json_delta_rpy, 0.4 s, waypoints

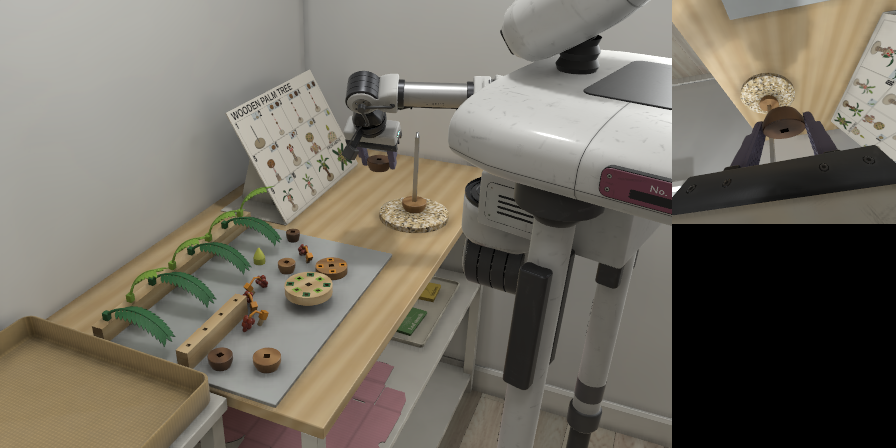R 683 -273 194, 18 -50 -85, 94 34 1, 53. Base. Camera -159 865 774, 57 -68 -46, -76 -64 -1

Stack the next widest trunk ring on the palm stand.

{"arm": {"position": {"x": -7.2, "y": -139.8, "z": 76.2}, "rotation": {"roll": -0.2, "pitch": 0.0, "yaw": -0.1}, "grip": 0.39}}
